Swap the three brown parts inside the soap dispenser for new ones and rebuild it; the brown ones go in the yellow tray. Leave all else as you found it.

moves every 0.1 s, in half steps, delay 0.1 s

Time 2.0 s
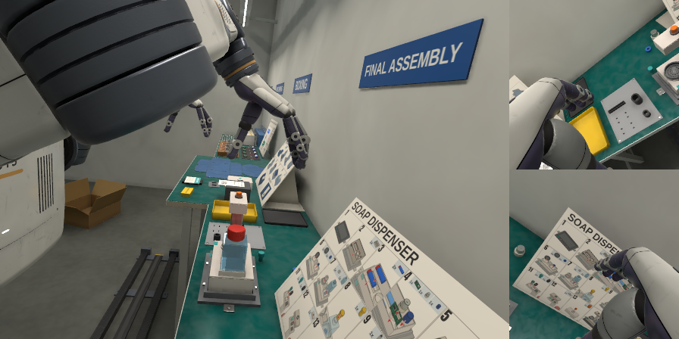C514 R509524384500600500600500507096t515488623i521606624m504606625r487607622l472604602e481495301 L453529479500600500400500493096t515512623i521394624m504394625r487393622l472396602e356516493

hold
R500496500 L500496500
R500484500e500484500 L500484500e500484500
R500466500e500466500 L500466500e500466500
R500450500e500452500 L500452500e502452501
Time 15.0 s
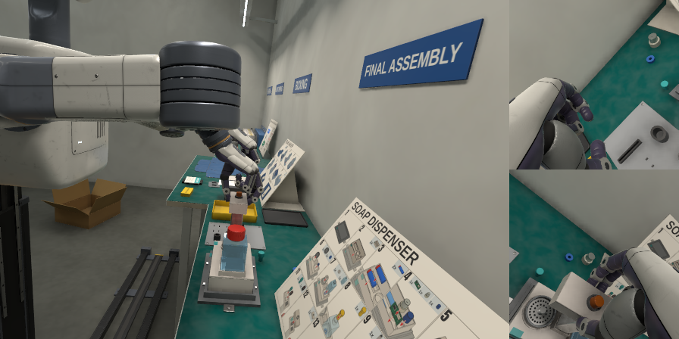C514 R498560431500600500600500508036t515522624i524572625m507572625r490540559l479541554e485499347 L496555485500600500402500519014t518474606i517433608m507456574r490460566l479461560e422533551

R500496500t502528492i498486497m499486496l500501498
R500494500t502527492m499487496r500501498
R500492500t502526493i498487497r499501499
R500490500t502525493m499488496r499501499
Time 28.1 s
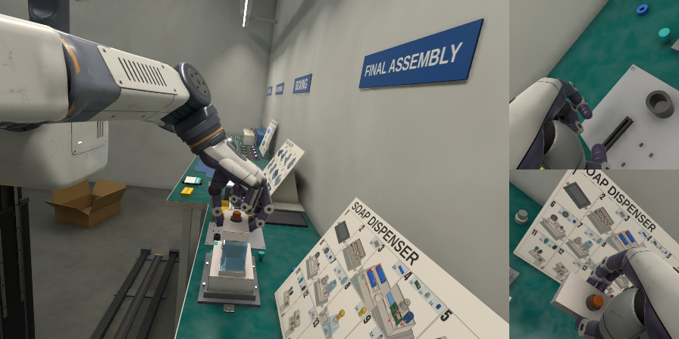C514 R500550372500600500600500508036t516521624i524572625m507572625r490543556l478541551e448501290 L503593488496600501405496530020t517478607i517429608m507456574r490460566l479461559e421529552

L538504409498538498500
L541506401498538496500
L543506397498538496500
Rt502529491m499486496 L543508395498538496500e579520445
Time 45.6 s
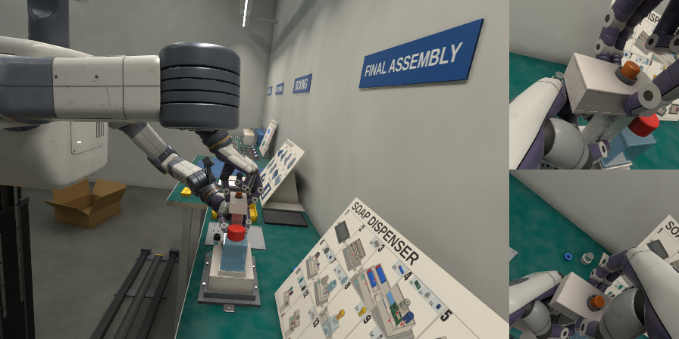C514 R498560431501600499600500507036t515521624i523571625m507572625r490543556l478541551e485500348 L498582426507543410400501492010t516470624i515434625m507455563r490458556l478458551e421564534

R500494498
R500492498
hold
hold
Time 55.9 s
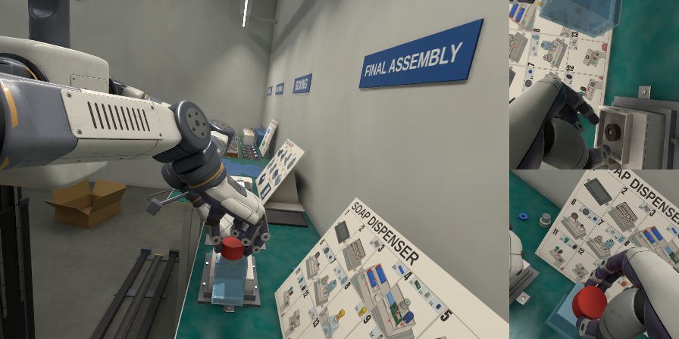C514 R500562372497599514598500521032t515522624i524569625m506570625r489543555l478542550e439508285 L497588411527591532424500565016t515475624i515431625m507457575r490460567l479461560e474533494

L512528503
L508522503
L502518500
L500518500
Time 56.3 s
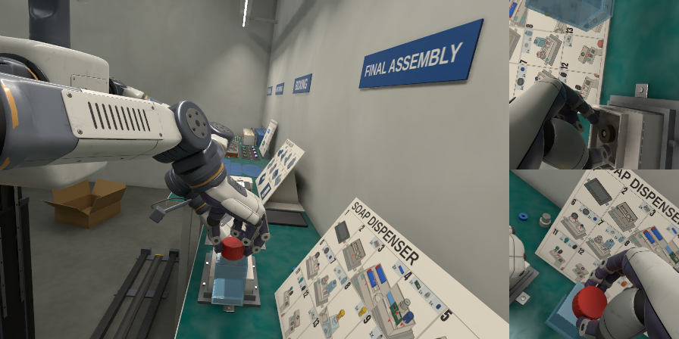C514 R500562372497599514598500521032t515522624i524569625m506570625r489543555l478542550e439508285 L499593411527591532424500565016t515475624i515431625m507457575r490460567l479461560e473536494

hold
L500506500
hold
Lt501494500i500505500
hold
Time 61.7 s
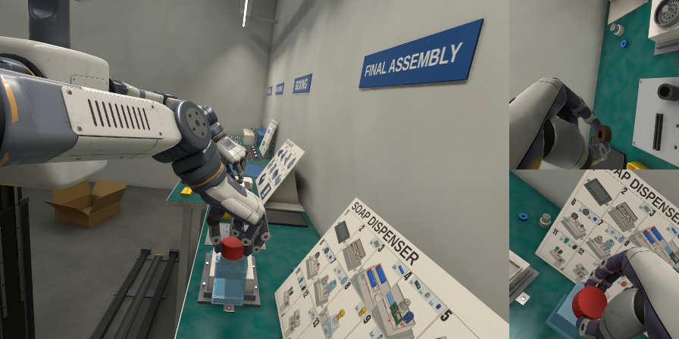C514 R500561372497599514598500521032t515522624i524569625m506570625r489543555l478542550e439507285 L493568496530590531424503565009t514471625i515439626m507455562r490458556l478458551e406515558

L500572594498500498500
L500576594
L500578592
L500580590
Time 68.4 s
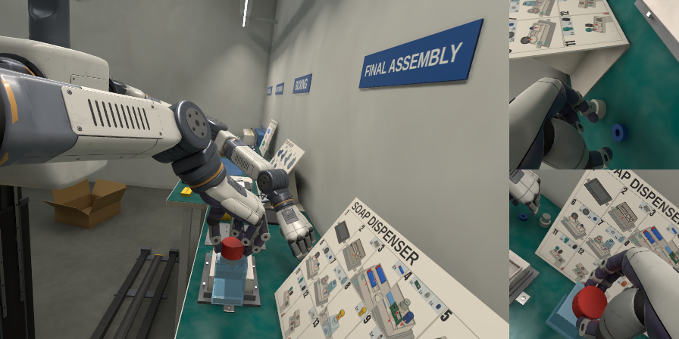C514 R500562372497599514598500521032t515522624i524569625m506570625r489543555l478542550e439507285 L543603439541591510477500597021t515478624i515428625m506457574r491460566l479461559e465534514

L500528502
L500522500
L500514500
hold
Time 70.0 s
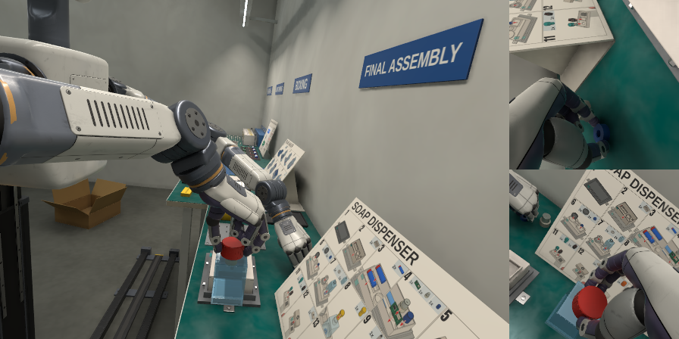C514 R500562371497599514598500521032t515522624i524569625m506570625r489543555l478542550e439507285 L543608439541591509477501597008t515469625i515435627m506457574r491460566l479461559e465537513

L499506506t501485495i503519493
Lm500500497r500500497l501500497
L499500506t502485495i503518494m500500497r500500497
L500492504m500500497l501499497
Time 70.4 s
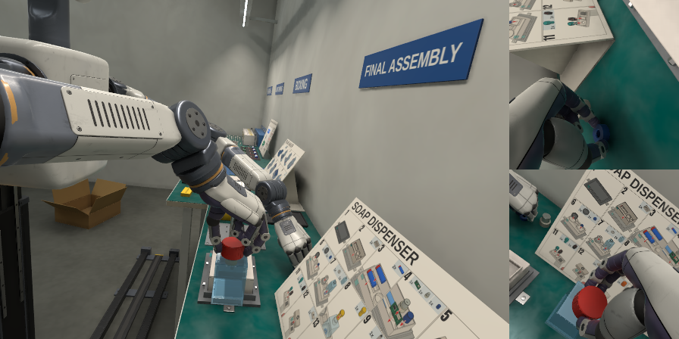C514 R500562372497599514598500521032t515522624i524569625m506570625r489543555l478542550e439507285 L543609439541591509477500597007t514468624i515437626m507456570r491460562l480461556e465537513

L500484504t502485496i503517495m500500497r500500497
L500478500t502489498i502512497m500500497r499500497l500500498
L500472500t502493498i501508498m500500497l500500498
L500468498t502491498m500500497r500499498l500499499e503478506
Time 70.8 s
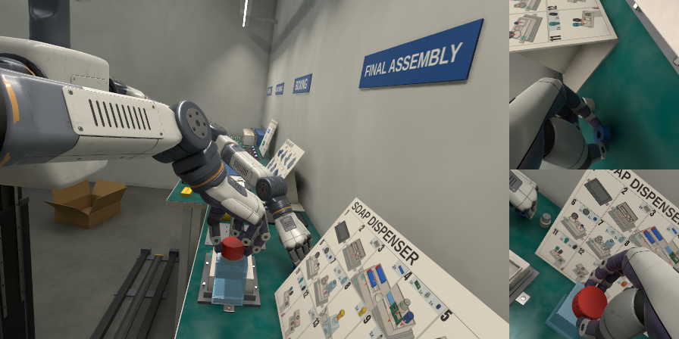C514 R500562372497599514598500521032t515522624i524569625m506570625r489543555l478542550e439507285 L543604439541591510477500597008t515470625i515437626m507456566r490460558l479460553e465535514

L500476500m500499498r500498499l500499499
L500490500l500499500
hold
hold
L491472509500498500500
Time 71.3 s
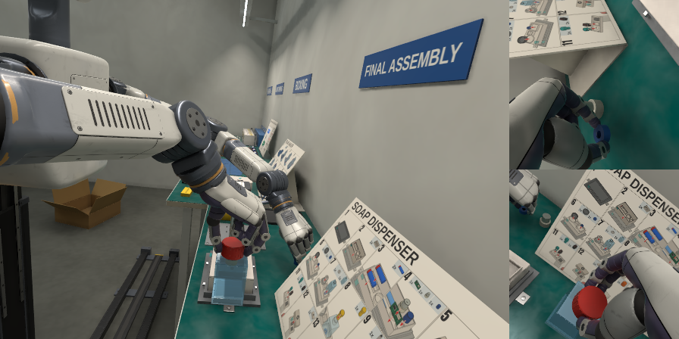C514 R500562372497599514598500521032t515522624i524569625m506570625r489543555l478542550e439507285 L543602439541591510477500597008t515470625i515437626m507455564r490459558l479459553e466533515

Rt500522494i499488497m500489497 L480442516500494500500
L472416518500488500500
L465412509500484500500
L469420491500484500500t501490497i501509498m500500501r500499500
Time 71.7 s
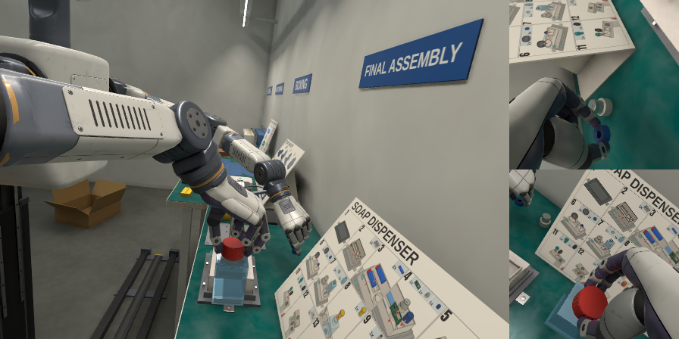C514 R500562372497599514598500521032t513523624i524569625m507570626r489543555l478542550e439507285 L538588442540591513470500595008t515470625i515437626m507455564r490459558l479459553e463526522

Rt503522495m499488496 L474438476500484500500t501489497i501510497m499500500r500499499l500500499
L479458462500484500500t502487496i502512496m500500499l500499499
L480468450500482500500t501489497i502511497e520488474
L474480429500478502500t501492498i501509498
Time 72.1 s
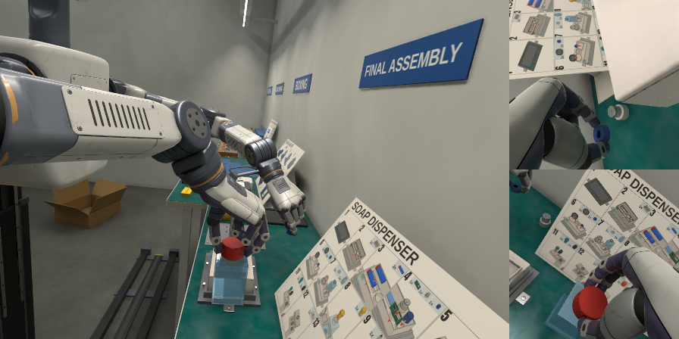C514 R500562372497599514598500521032t513522624i524569625m506570626r489543555l478542550e439507285 L534578437539590516461500592008t515469624i515437626m506455564r490458557l478459552e464523520

Rt504523494 L468486411502474500500m500500501
L462496402502472500500t501491498l500501501
L462504408500472500500t501492498r499500501
L464510431500476500500
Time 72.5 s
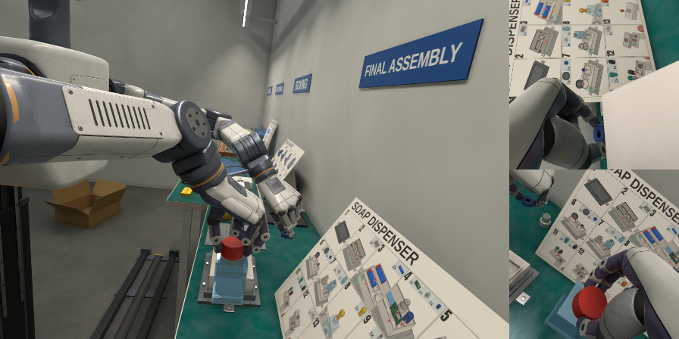C514 R500562372497599514598500521032t515522624i524569625m506569626r489543555l478542550e439507285 L527576421535591524445500584008t515469625i515436626m507456565r490458557l478459552e472526506

L462514450500480500500
L451520468500482500500t501491497
L434528472500480500500t501491498e505524466
L419536483500480500500e500528474
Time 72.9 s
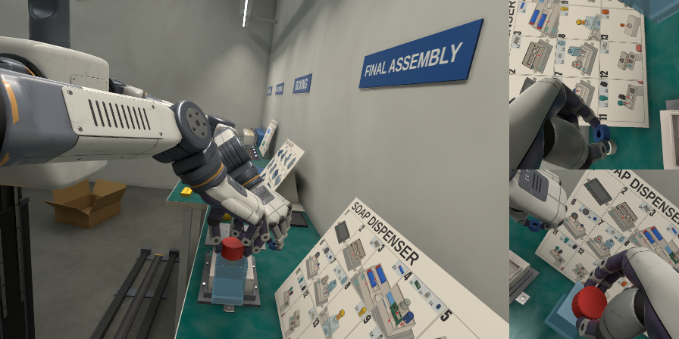C514 R500562372497599514598500521032t515522624i524569625m506569626r489543555l478542550e439507285 L518579411531591528434500575008t515469624i515436626m507455565r489458558l478459553e474531497

L410542492500480500500t501491498e496534480
L417540503500484500500t501489497i502511497r500500499l501500499
L435534506502490500500t501488496i502513496m500500499l501499499
L467520507502494500500t501486496i502514496r500499498l500499499
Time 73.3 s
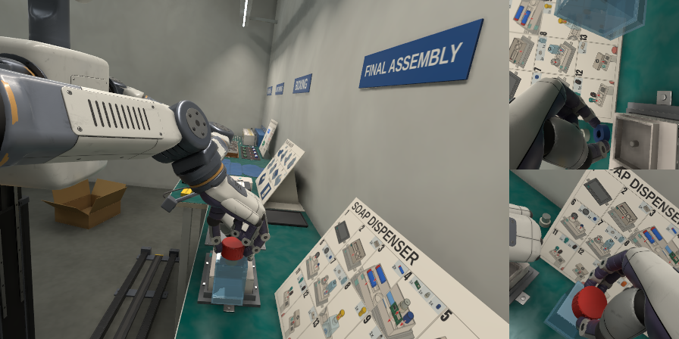C514 R500562372497599514598500521032t515522624i524569625m506569626r489543555l478542550e439507285 L501588410528591532425500566008t515469624i515437626m507455564r490458557l478459552e472537495

L488508503t502488497i502512497m500499498
Lt501492498i501508498m500500499
Lm500500501r500500501
Ll501501501
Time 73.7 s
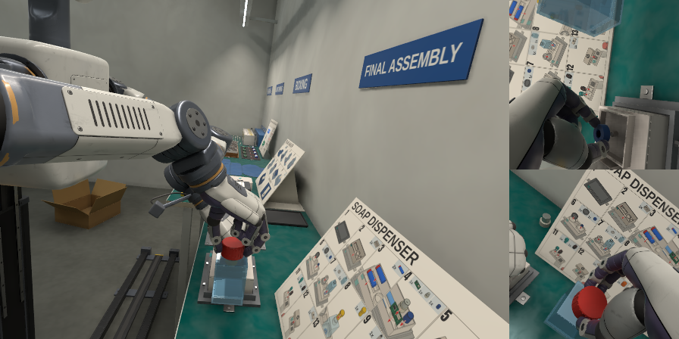C514 R500562372497599514598500521032t515522624i524569625m506569626r489543555l478542550e439507285 L499589411528590533424500565008t515469624i515436626m507455563r490457556l478458551e472538494

L500506502
L502516502
L502522502
L502518502
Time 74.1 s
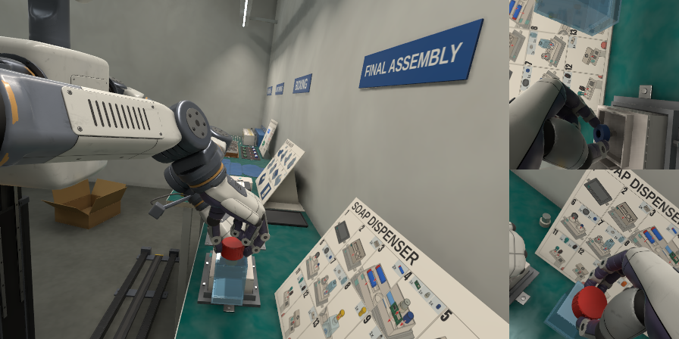C514 R500562372497599514598500521032t515522624i524569625m506569626r489543555l478542550e439507285 L499591411527590533424500565008t515469624i515436626m507455564r490457557l478459552e471539494

L500516500
L500516500
L500512500
L500506500
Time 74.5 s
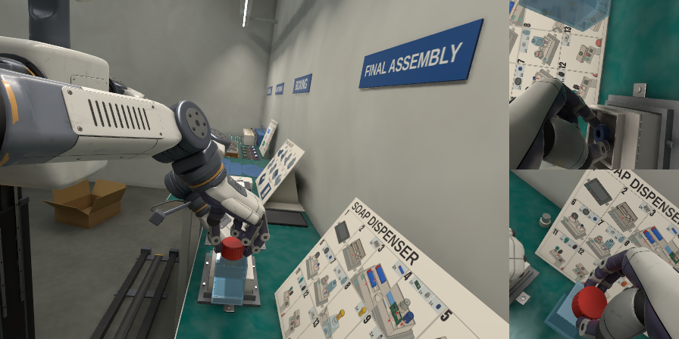C514 R500562372497599514598500521032t515522624i524569625m506569626r489543555l478542550e439507285 L499594411527590533424500565008t515469624i515437626m507455564r490457557l478459552e471541494

Lt501490498i501509498m500500501
Lt502489497i502511497
Lt502487496i502512496m500500499r500500499l500499499
Lt501490497i501510497
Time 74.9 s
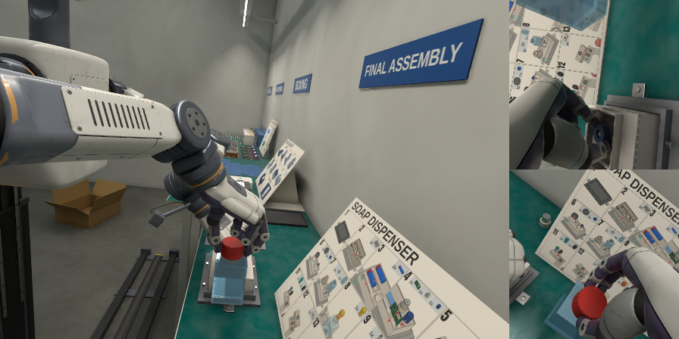C514 R500562372497599514598500521032t515522624i524569625m506569626r489543555l478542550e439507285 L499594411528590533424500565008t515469625i515437626m507455565r490457557l478459552e471541494

Lt500497499i500503499m500500499l501500500
Lt500501500i500499500m500500501r500500501l500501501
Lt500503500i500496500
Lt500505500i499494500
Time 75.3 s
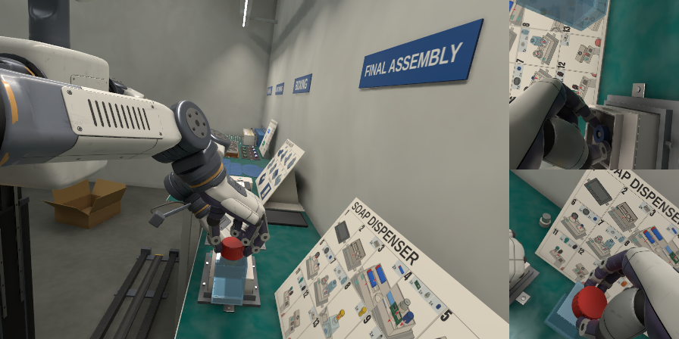C514 R500562372497599514598500521032t515522624i524569625m506569626r489543555l478542550e439507285 L499594411528590533424500565011t515471625i515436626m507455564r490457558l478459552e471541494

Lt501509500i500490500m500499503r500502503l500500502
Lt501509500i500491500m500501507r500502504
Li501493500r500500504l501502503
Li500496500m499501505r500500504l501502503
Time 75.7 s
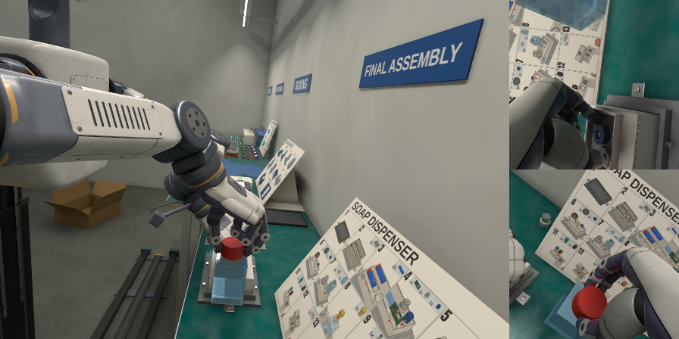C514 R500562372497599514598500521032t515522624i524569625m506569626r489543555l478542550e439507285 L499594411528590533424500565021t515478624i515428625m507456570r490459561l478459554e471541494

Li500497500m499500503l501501503
Li500496500r500500502
L500494500t501502500i500497500m500500502r500500502l501500502
L500486500t501501500i500498500m500500501
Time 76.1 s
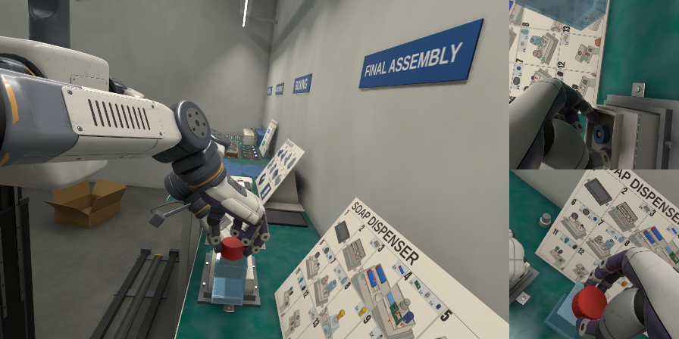C514 R500562372497599514598500521032t515522624i524569625m506569626r489543555l478542550e439507285 L499594411528590533424500565022t515479624i515428625m506456573r490459564l479461558e471541495

L500474500t500501500i500500501r500501501l500500502
L500470500i500501500
L500478500
hold
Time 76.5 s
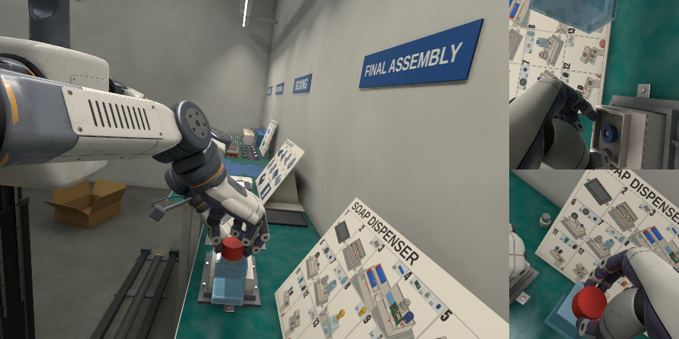C514 R500562372497599514598500521032t515522624i524569625m506569626r489543555l478542550e439507285 L499589411527590533424500565023t515480624i515426625m506456574r490460566l479461560e472539495

hold
hold
L478490498498500500500t500503500i500497500e502494500
R499500506 L452482498494498501500
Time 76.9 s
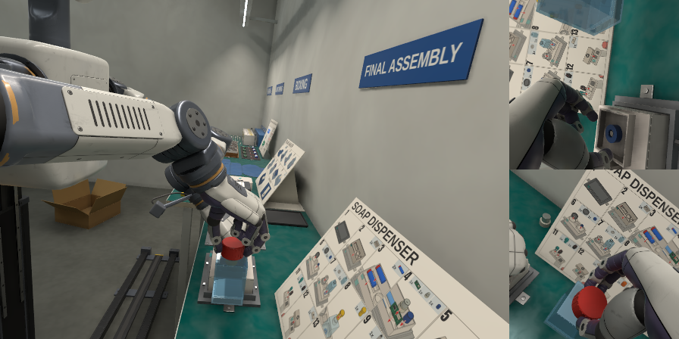C514 R500562372497599514598500521032t515522624i524569625m506569626r489543555l478542550e439507285 L497588411527591532424500565025t515481624i515425625m506456574r490460566l479461560e472539495

R499502534 L434486502486492505500
R500502566 L427496514475486508500
R502504593498498500500 L435500526469482511500
R501506600 L451500536467482511500
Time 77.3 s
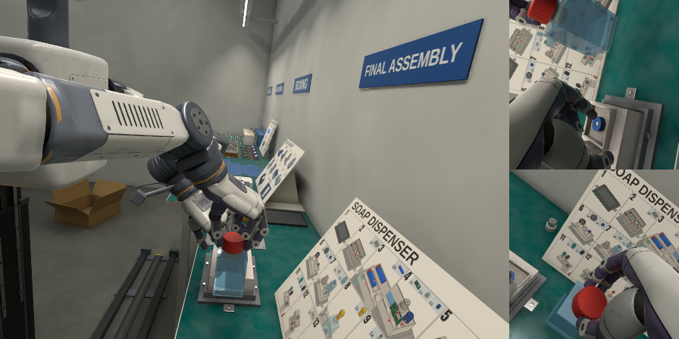C514 R500562382497599514598500521032t515522624i524569625m506569626r489543555l478542550e450506291 L484587413521596520419506558027t515482624i515424625m506456574r490460566l479461560e468544500

R500506588 L464498541467482511500e460520571
R500506570 L474496544467482511500
R500510570 L484494545467482511500
R497518580 L490494547467482511500
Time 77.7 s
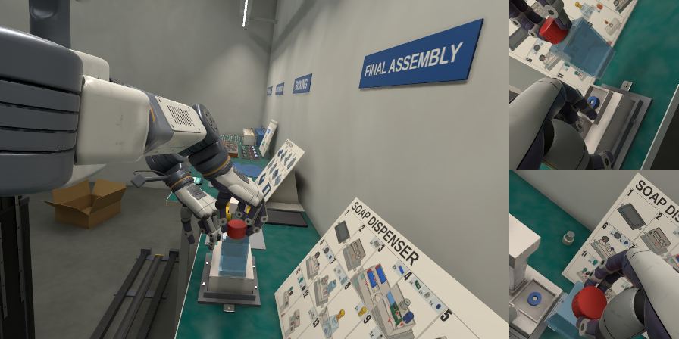C514 R500564398497599513598500522032t515522624i524569625m506569626r489543555l478542550e464507304 L478586420513599500412511546027t515483624i515424625m506456574r490460566l479461560e459547515

R499524580498498500500 L496494550467482511500
R498526566 L497496552465482511500
R499520538e527508537 L502494550465482511500
Re511500517 L504492551465482511500
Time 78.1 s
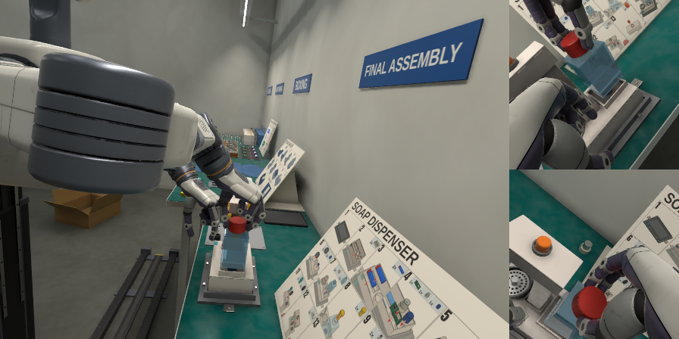C514 R500569411497599512597500523032t515522624i524569625m506569626r489543555l478542550e474510316 L478585430506597478406513531027t515483624i515424625m506456574r490460566l479461560e445548531

L508492549467482511500
L512492549467482511500
L520490552465480511500
L525488552465480511500
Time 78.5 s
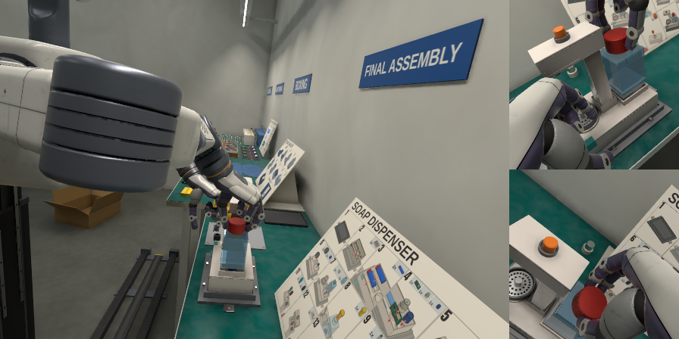C514 R500569411497599513597500523032t515522624i524569625m506569626r489543555l478542550e474509316 L480583438503590456402511516027t515483624i515424625m506456574r490460566l479461560e430543544

L534486551465482511500
L540484550467482511500e455462534
L550480553467482511500e465460527
L553476555467482511500
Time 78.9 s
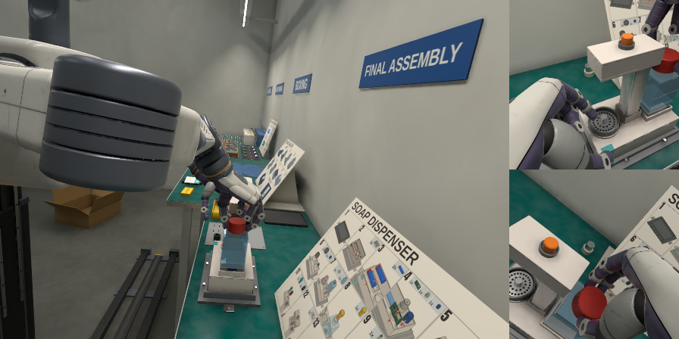C514 R500569411497599513597500523032t515522624i524569625m506569626r489543555l478542550e474509316 L487579448503578437400505501027t515483624i515424625m506456574r490460566l479461560e420536551

L554476551471484509500
L546480542479488506500
L528488525488494503500
L513494509
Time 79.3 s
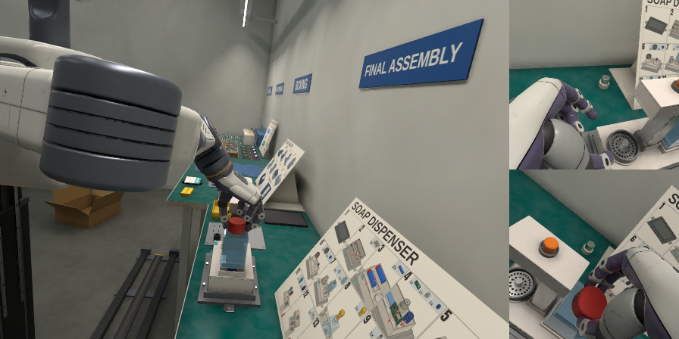C514 R500569411497599513597500523032t515522624i524569625m506569626r489543555l478542550e474509316 L497575456506567426400500492027t515483624i515424625m506456574r490460566l479461560e417531553

hold
hold
L498500500
Rt501523494i498488497m501489496
hold
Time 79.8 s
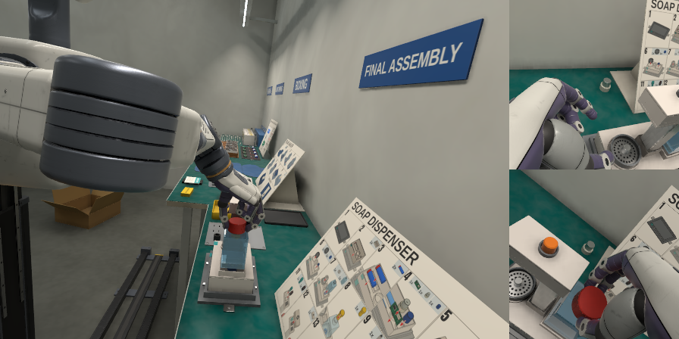C514 R500569411497599513597500523032t514522624i524569625m507569626r489543555l478542550e474509316 L497574456506567426400500492027t515483624i515424625m506456574r490460566l479461560e417531553

L498502500
hold
hold
hold
R500504498500504500500
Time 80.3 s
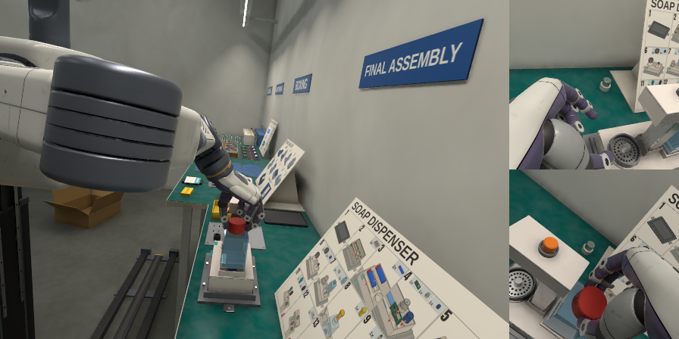C514 R500569411497599513597500523032t514522624i524569625m507569626r489543555l478542550e474509316 L497575456506567426400500492027t515483624i515424625m506456574r490460566l479461560e417531553

R502508498500508500500
R500512498500508500500t503523494
R500514498
R498518500
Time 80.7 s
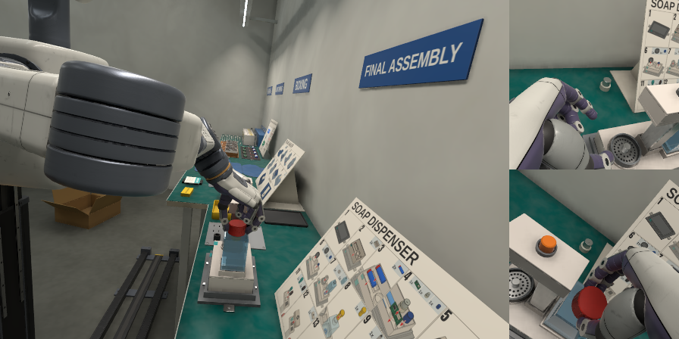C514 R500571411498599513598500518032t514522624i524569625m507569626r489543555l478542550e474511317 L497575456506567426400500492027t515483624i515424625m506456574r490460566l479461560e417531553

R500520500
R500514500
R500506500
hold
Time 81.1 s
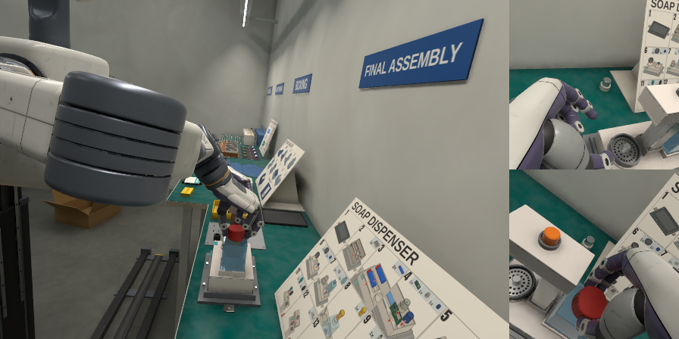C514 R500573411498599513598500518032t515522624i524569625m507569625r489543555l478542550e475512317 L496575456506567426400500492027t515483624i515424625m506456574r490460566l479461560e417531553

hold
Rt501512498i499494499m499494498
Rt499500500i500500501m500499500
Rt500498500i500502500m500502500
Rt500496500i500504500m501504500
Rt500491499i500510499m500511499r500499502l500499501
Rt500485499i499517499m500517499r501496504l501498505
Rt500489500i499513500m499513500r500499505l501499504
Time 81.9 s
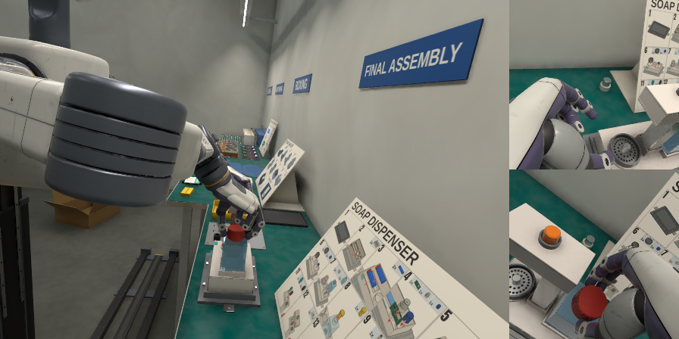C514 R500574411498599513598500518049t514514624i524578625m507578625r490542557l478541551e475512317 L497575456506567426400500492027t515483624i515424625m506456574r490460566l479461560e417531553

Rm499506500r500499503l501499505
Rt501499500i500501500r500501504l500499504
Rl500499504
R500486500r500501503
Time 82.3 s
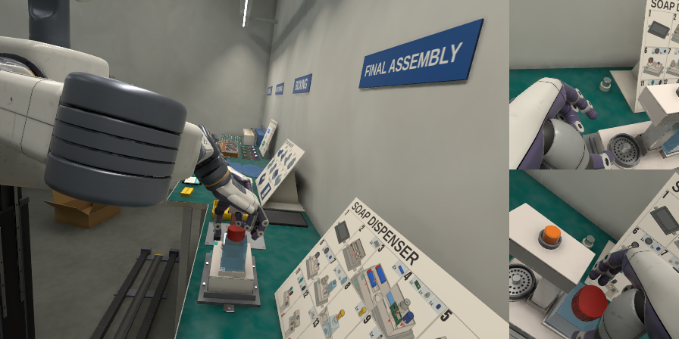C514 R500573411498599513598500518067t515506624i523587625m506588625r490541562l478540558e475512317 L497575456506567426400500492027t515483624i515424625m506456574r490460566l479461560e417531553

R500464500r500500502
R504440500498502500500t500506500i500494500m500495500r500499502l501500501
R512428503496504500500
R513432509492506499500m500495500r500499501
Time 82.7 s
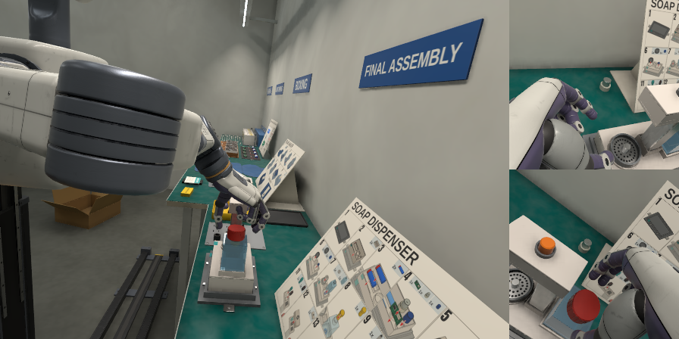C514 R500565411498599512598500517061t515509624i524584625m506585625r490541565l479539560e475507318 L497575456506567426400500492027t515483624i515424625m506456574r490460566l479461560e417531553

R509444517490508499500t500506500i500498500l500500499 L500500500
R500456528490508499500t499500500i500499500m500499500l500499500
R492464543488510499500t499500500l500499500
R485472553488510499500t500499500l501500500
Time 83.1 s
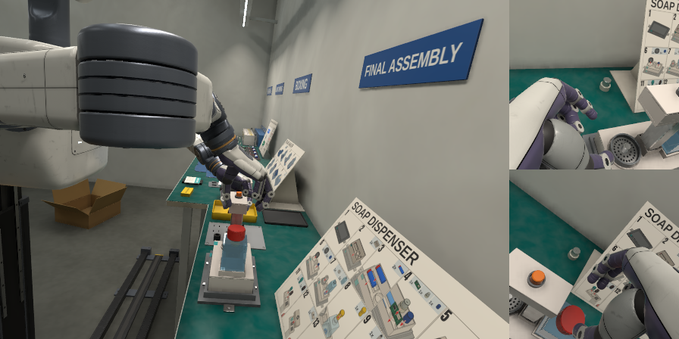C514 R502555415499600506599500512054t515513624i524581625m506582625r490540566l479539560e479499327 L497575456506567426400500492027t515483624i515424625m506456574r490460566l479461560e417531553

R483482557490508497500l500501500
R486492543494504499500e517482562
R492496521e507488533
R498500504500500500500e501496510
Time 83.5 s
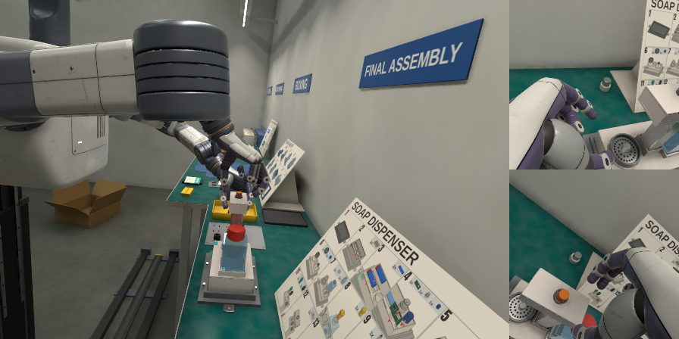C514 R499552424500600500600500508054t515513624i524581625m506582625r490540566l479539560e483496339 L497575456506567426400500492027t515483624i515424625m506456574r490460566l479461560e417531553

R500500498e500500502
hold
R502504500 L500502496
R502520500 L502508476492500499500
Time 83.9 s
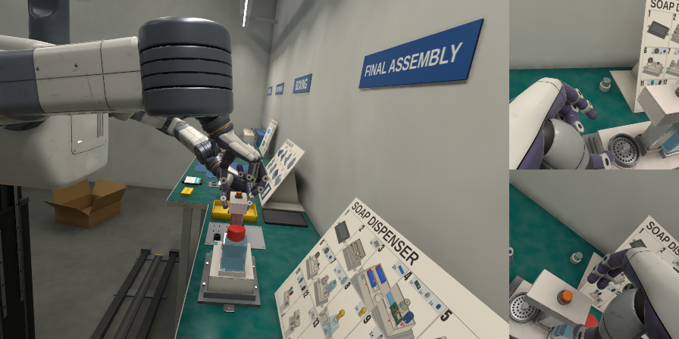C514 R499551424500600500600500508054t515513624i524581625m506582625r490540566l478539560e483496339 L497575456506567426400500492027t515483624i515424625m506456574r490460566l479461560e417531553

R502538500 L504512450482500498500
R502542500 L506518432474500498500
R500538500 L507520424472500498500
R500532500 L507522424474500498500
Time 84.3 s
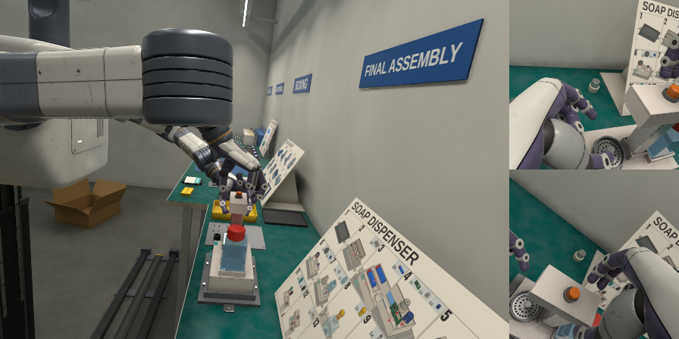C514 R499558424500600500600500508054t515513624i524581625m506582625r490540566l478539560e484500340 L497577445506557418400500493027t515483624i515424625m506456574r490460566l479461560e421543548

R498530500 L504520428478498498500
R500518500 L503518442484498499500
R500508500 L504514452490500499500
L504512460e514532473
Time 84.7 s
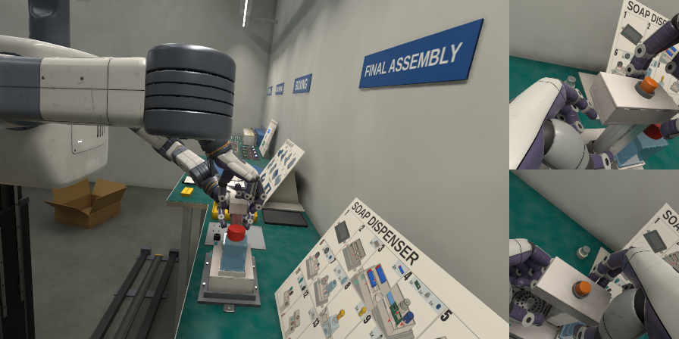C514 R499563424500600500600500508054t515513624i524581625m506582625r490540566l478539560e484502340 L498580432507545411400500492027t515483624i515424625m506456574r490460566l479461560e422557539

L503510466498500500500e514526477
L502506480
hold
hold
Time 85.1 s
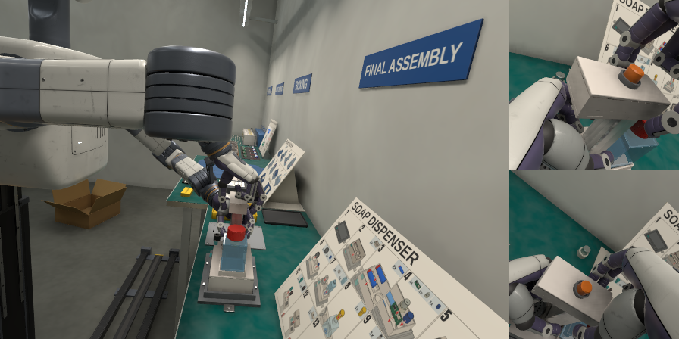C514 R499563424500600500600500508054t515513624i524581625m506582625r490540566l478539560e484502340 L499582426507544410400500493027t515483624i515424625m506456574r490460566l479461560e424560536

Rt500506500i500494500m500494500 Lt500495500i500504500
Rt500512500i500488500m500488500
Rt500511500i500489500m500488500 Lt500495500i500504500
Rt500509499i500496500m500496499r500500499l500500499 Lt500496500i500504500
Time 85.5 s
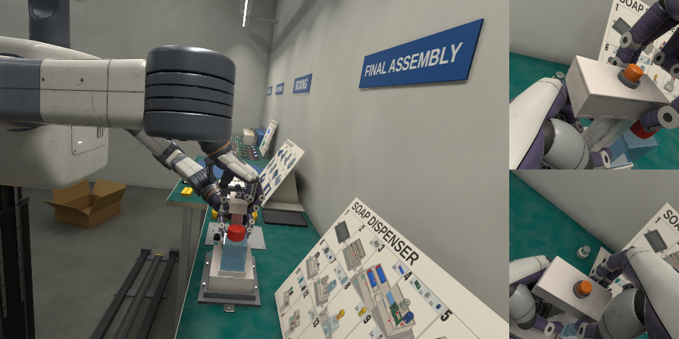C514 R499563424500600500600500508039t515519625i524573626m506573626r490540566l478539560e484502340 L499582426507544410400500493021t515478624i516427625m506456574r490460566l479461560e424560536

Rt502525493i499490497m500491496r500500497l500500498
Rt504540485i498482495m499484493l501500497 Lt500497500i500504500
Rt504541483i498480494m499482493r500500497 Lt500497500i500504500
Rt505543482i497476493m499478492r500500497l501501498 L500500500t500497500i500504500
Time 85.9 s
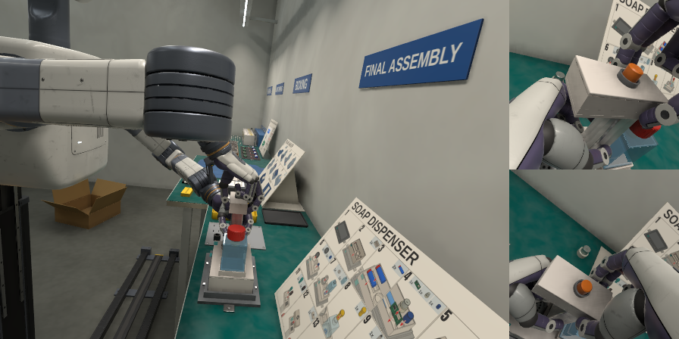C514 R499563424500600500600500508036t515522624i524573625m506573625r490540563l479539557e484502340 L499582426507544410400500493016t515475624i516432625m506456574r490460566l479461560e424560536

Rt505542482r500500497l501500498 Lt500501500i500504500
Rt504540484i498478494m499480493r500500497l500500498 Lt500502500i500504500
Rt504537486i499480495m499482494r500500497l500500498 Lt500492498i500507498l500500499
Rt503533489i499482496m500484495l500500498 Lt502475493i503522492m500500497r500499498l500500498
